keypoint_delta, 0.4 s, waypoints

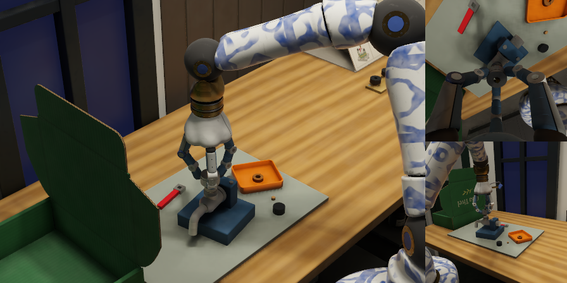R -14 816 1100, 1 100 0, 92 -1 -39, 30, tips 0 -22 146, 21 12 146, -19 12 146. Base. Camera 957, -1 56 83, 100 1 0

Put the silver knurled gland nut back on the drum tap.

R502502499513499495487500506t500521490i474485485m523485485
